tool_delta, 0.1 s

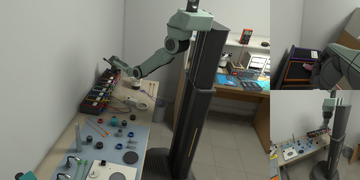R -155 904 1779, -29 94 19, 55 0 84, 0, tips 22 46 129, 25 63 131, 8 53 79, -13 49 70. Base. Camera 1745, 3 52 86, 100 -6 0

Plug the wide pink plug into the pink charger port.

R497505479501499495500t500503499i501496498m500501499r499502499 B500500500
